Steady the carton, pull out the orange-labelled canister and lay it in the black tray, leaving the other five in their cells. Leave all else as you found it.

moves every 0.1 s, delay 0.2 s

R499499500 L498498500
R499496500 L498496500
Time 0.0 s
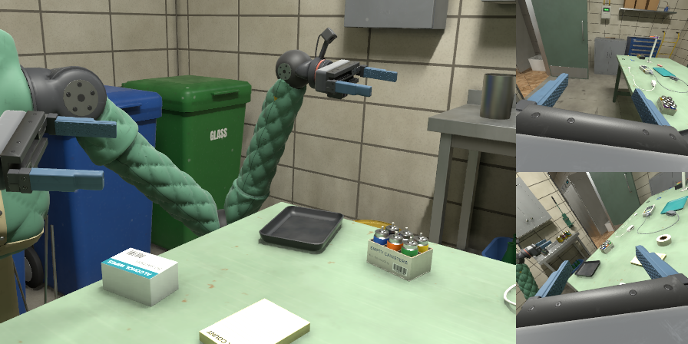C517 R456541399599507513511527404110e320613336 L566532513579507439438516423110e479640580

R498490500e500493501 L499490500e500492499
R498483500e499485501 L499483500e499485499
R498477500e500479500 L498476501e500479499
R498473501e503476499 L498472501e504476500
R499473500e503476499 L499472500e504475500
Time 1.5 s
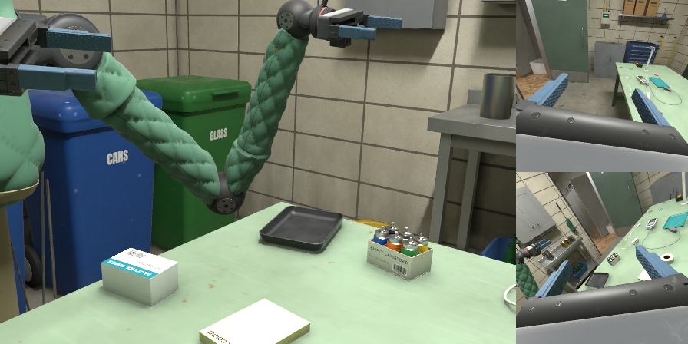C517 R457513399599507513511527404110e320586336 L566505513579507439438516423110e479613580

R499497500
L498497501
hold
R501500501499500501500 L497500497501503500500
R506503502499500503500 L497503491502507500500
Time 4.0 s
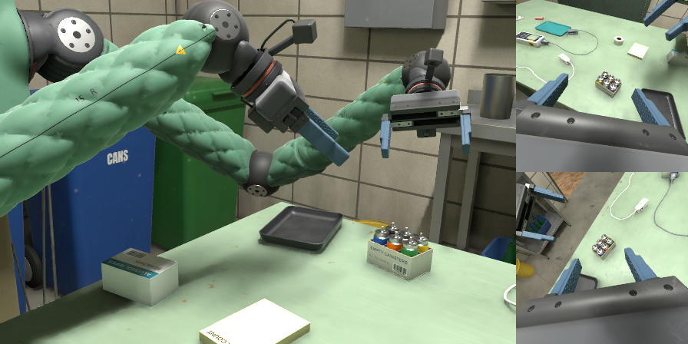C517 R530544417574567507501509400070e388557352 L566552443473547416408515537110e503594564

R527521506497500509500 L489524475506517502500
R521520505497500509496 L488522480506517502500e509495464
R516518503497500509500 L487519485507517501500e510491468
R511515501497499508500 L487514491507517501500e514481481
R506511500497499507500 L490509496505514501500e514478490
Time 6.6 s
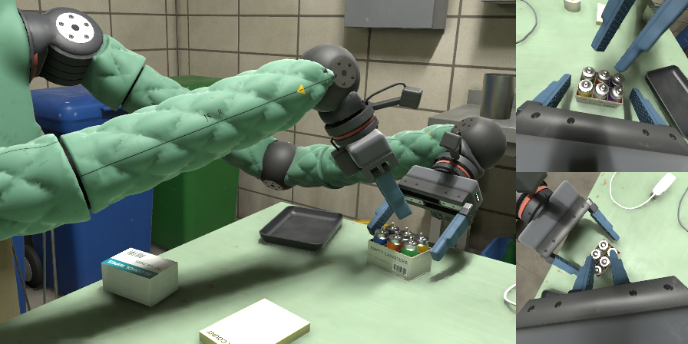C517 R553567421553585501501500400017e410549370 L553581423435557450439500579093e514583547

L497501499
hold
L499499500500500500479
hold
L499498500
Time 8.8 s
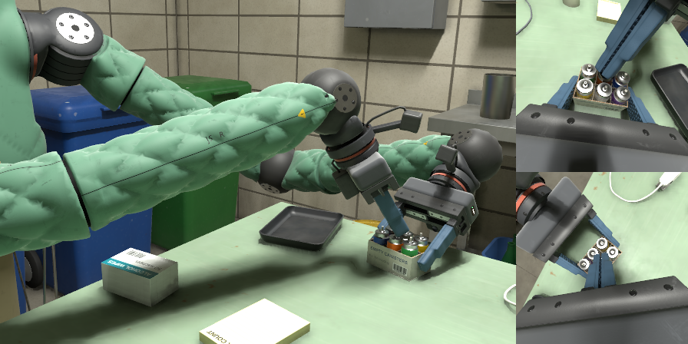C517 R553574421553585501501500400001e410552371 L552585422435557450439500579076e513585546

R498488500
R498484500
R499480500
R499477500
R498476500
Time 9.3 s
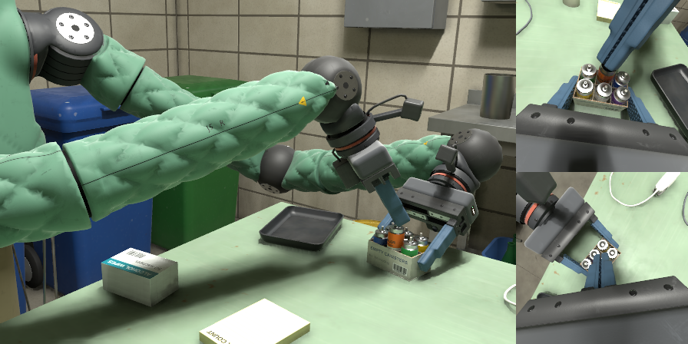C517 R553569421553585501501500400001e410550371 L552585422435557450439500579076e513585546

R498477500
R499480501e508494508
R499483501
R498488500
R498492500
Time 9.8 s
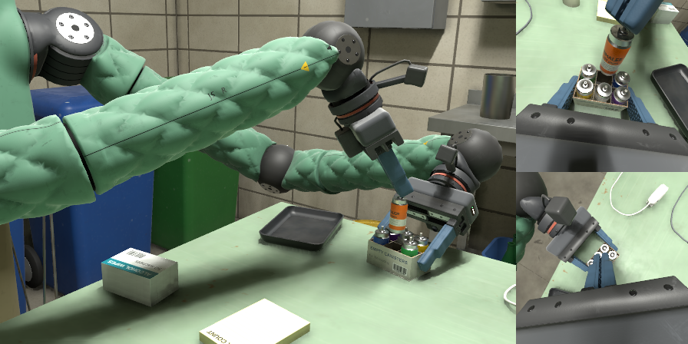C517 R553559421553585501501500400002e412545371 L552585422435557450439500579076e513585546

hold
R499497501
hold
hold
R493498505499498503500
R485498511498496506500
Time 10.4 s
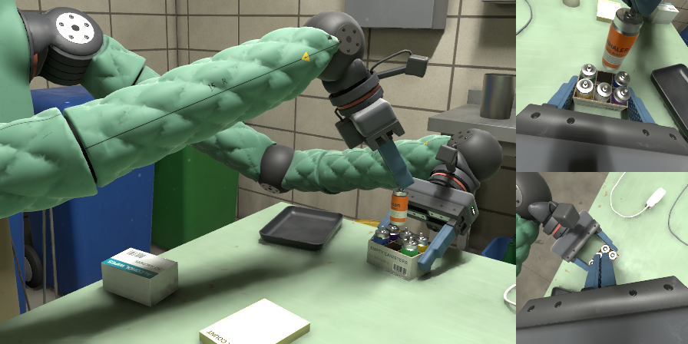C517 R553556421553585501501500400002e412543371 L552585422435557450439500579076e513585546

R474498520498494510500
R466499526498493512500
R461501530498492513500
R460504531498491514500
R460506531498491515500
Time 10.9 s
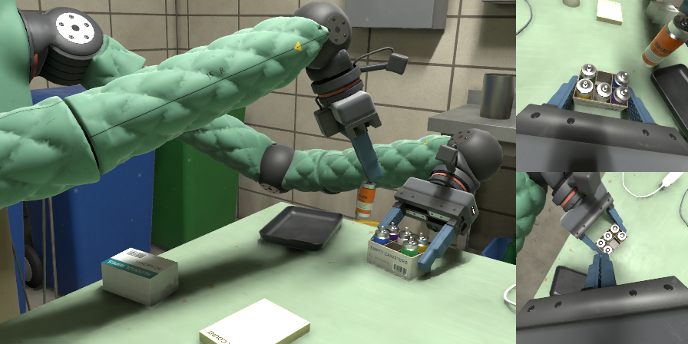C517 R542557430540592502510498401002e413541371 L552585422435557450439500579076e513585546

R461509530498492514500e507487505
R464515529498492514500e507482504
R467519526498492513500e508480505
R476524521499494510500e506494507
R485524515499496507500e505505509
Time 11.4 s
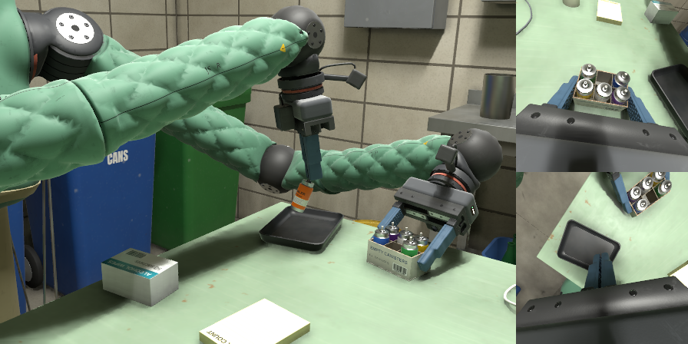C517 R522563446515599502527498404002e414536372 L552585422435557450439500579076e513585546

R493520508
R499513504
R504508502
R508505503
R512506505
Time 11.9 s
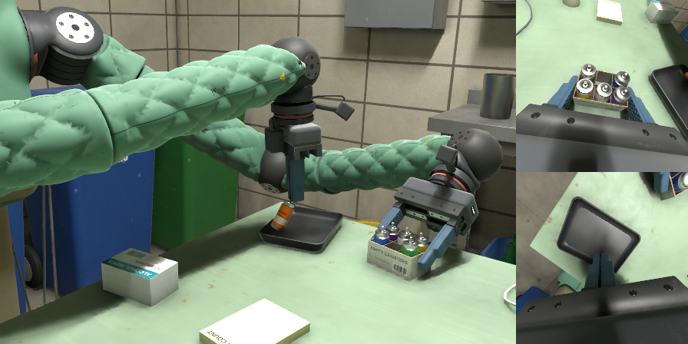C517 R518574452507600502531499405002e415536373 L552585422435557450439500579076e513585546

R515508506
R514511506
R512514505
R509515504
R507515503
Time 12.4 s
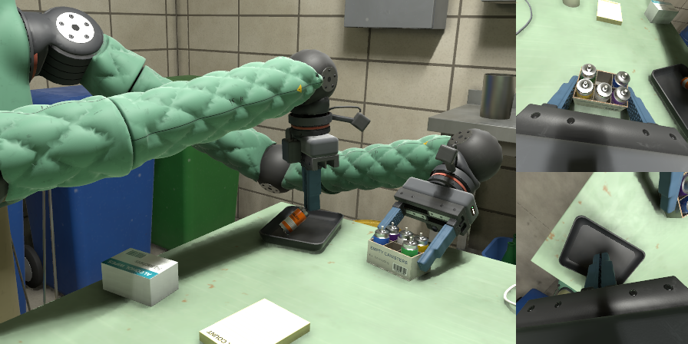C517 R525579455507600501532499405002e419538379 L552585422435557450439500579076e513585546

R504511502
R501506501500500500516 L498498500500500499517
hold
hold
hold
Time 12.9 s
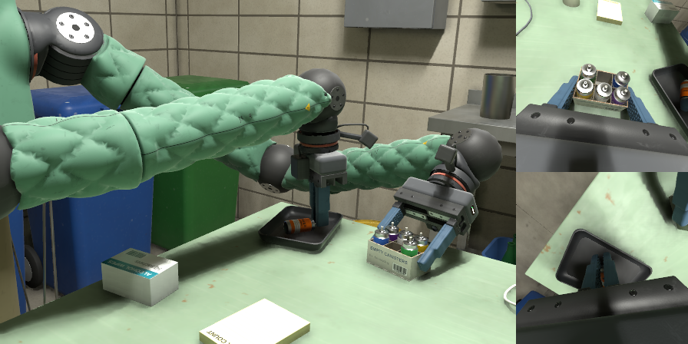C517 R528586456506600502532500405017e421541383 L552585422436558450439501579076e513585546

hold
hold
R499494500501500497500 L501495502500500500514
R499488501502500494512 L503490504
R498478501503500492500 L506482506
R497470501503500490532 L507475509
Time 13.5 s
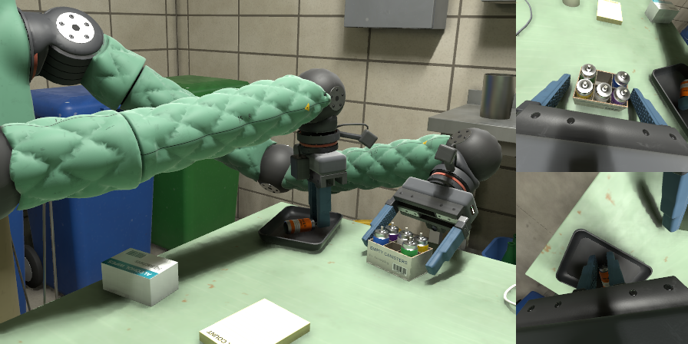C517 R528585456508600502531499405018e420541382 L552584422436557450439500579107e513585546

R493465500504500489500 L506470512
R489463502504499489520 L502469515
R485464501504500489500 L494470517
R482466501504500489510 L486472518
R480470500504500489500 L482476517
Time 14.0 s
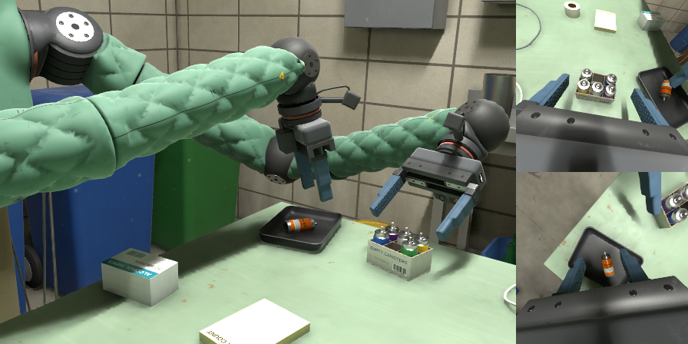C517 R526570456526596508532499405070e415539373 L556572427436558450439500579107e516579549

R481474500504500490500 L483479515e498500511
R485482501503500493500 L487485511e498502505
R490490501502500496500 L492491507
R495495501 L496495503
hold
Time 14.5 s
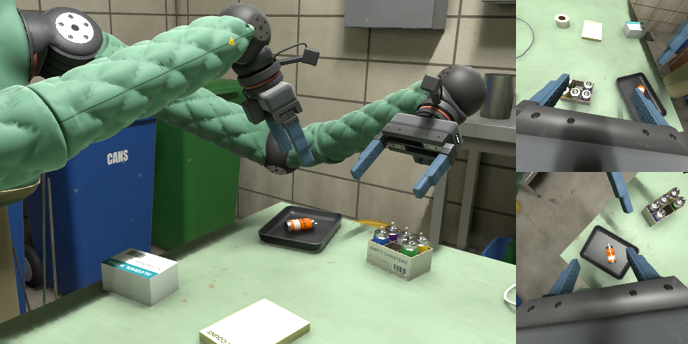C517 R517556456543589514531500405080e407539363 L548561436436558449438501579107e515577558

L498498500
hold
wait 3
R499498500500500499500
hold
R498498500
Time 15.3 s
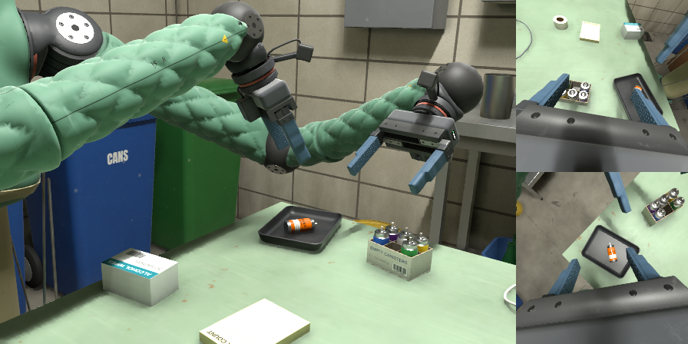C517 R516555456544588515531500405080e406539362 L548560436436558450439500579107e515577559

hold
hold
hold
hold
hold
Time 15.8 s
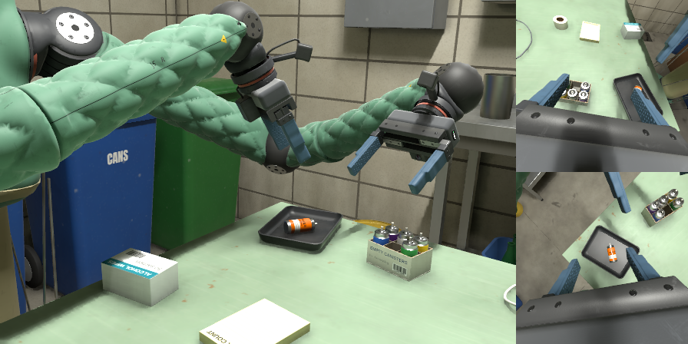C517 R516555456545588515531500405080e406539362 L548560436436558450439500579107e515577559

hold
hold
hold
hold
hold
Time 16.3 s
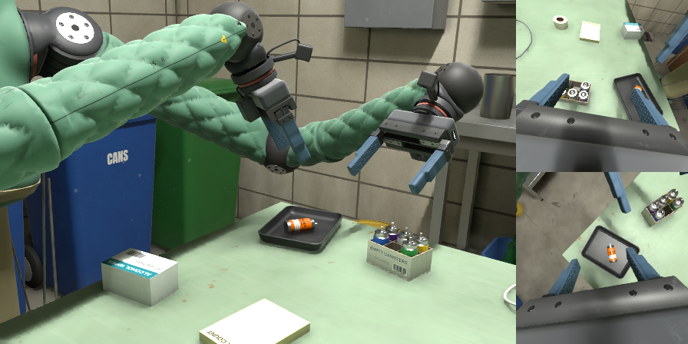C517 R516555456545588515531500405080e406539362 L548560436436558450439500579107e515577559

done
